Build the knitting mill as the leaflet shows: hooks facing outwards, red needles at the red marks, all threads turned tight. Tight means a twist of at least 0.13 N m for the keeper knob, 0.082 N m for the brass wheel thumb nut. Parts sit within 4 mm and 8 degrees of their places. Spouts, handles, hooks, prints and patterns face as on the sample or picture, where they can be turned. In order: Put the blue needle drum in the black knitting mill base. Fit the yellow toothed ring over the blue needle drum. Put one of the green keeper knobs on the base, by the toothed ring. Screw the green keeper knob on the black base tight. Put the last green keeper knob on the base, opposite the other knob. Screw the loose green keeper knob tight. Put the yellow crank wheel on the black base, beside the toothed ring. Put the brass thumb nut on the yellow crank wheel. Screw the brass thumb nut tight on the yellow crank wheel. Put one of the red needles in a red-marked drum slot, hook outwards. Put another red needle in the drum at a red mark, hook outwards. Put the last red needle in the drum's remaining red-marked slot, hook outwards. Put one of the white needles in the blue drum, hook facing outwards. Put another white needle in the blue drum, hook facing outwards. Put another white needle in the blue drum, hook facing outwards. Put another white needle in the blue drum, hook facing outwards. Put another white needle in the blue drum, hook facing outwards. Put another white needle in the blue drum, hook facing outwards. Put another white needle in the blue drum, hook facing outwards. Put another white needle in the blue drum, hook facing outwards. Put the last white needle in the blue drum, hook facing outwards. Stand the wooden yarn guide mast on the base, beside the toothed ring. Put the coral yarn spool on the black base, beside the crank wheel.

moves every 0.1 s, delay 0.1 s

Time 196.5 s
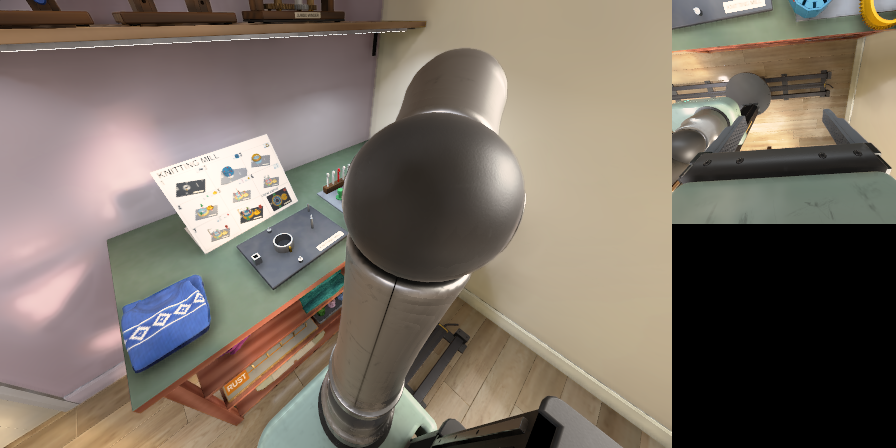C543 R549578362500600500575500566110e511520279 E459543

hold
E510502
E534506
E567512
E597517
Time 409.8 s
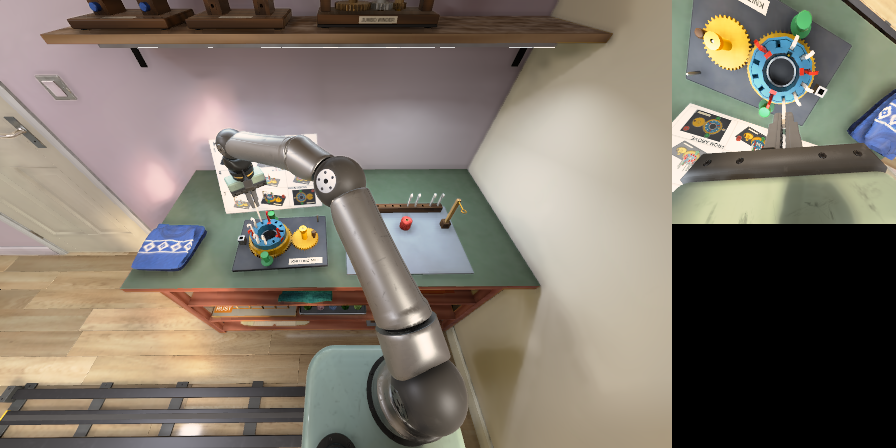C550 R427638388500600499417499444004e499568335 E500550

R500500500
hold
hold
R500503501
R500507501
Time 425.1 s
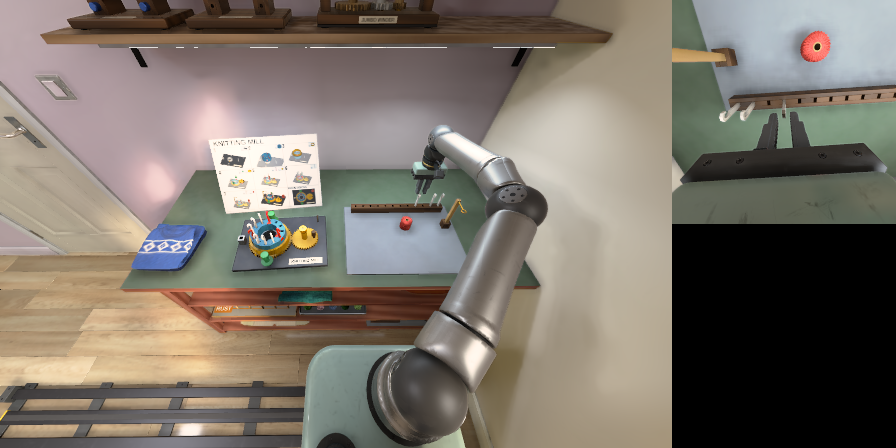C550 R582652420501600499400500497017e589582331 E500550

R500514500
R500508500
hold
hold
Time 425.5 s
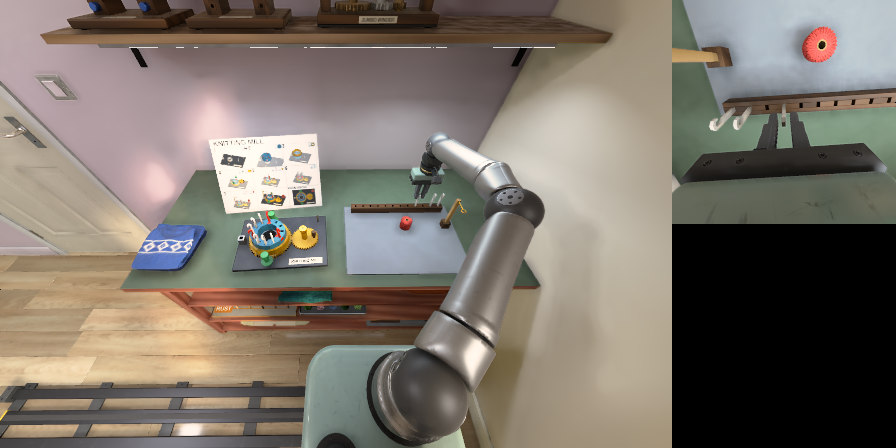C550 R582657420500600500400500497017e590584331 E500550

R500499500500500500483
hold
hold
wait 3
R500489500
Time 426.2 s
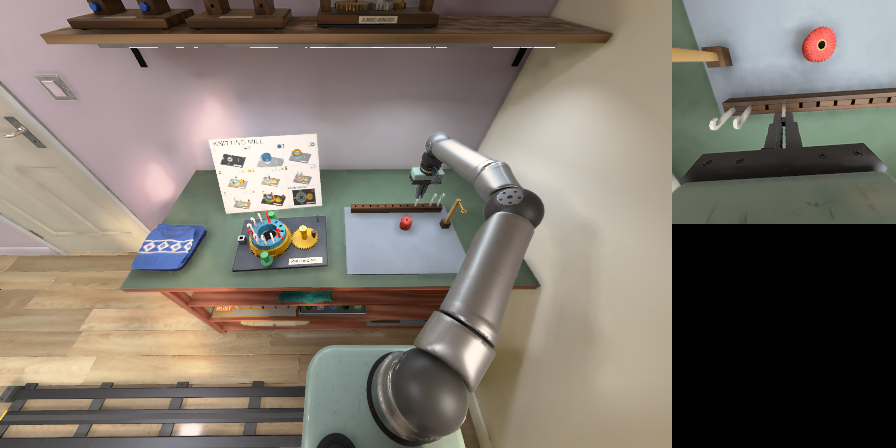C550 R582657420501600500400500497004e590584331 E500550

R499476500
R494462498500504500500e496484496
R486456497500511500500
R473465494500520501500
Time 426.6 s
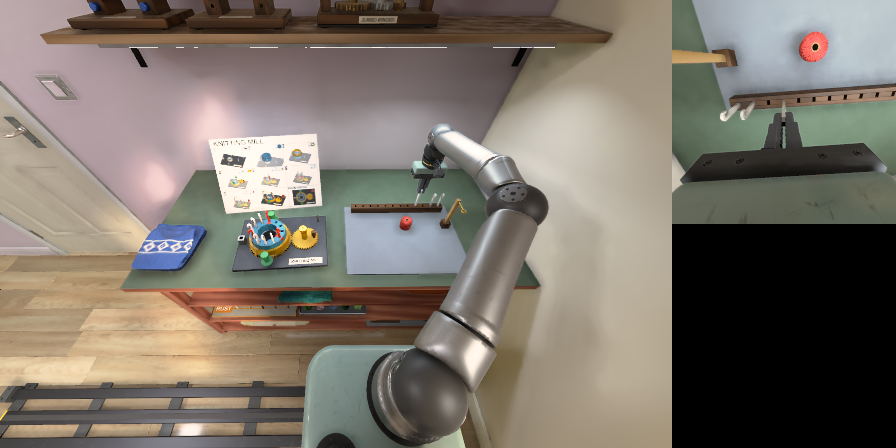C550 R581647420501600500400501499004e589580330 E500550

R462480492500527500500
R458491491500530500500
R457496491500531500500
R458498491500531501500e487486500
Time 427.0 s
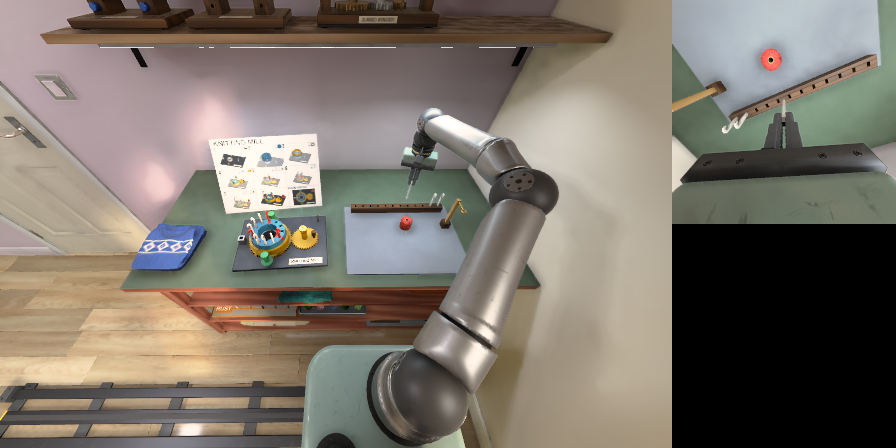C550 R567636417501600500407500535004e584569328 E500550

R458497491500531501500e487487500
R459497491500531500500
R458497491500531500500
R458498491500531500500
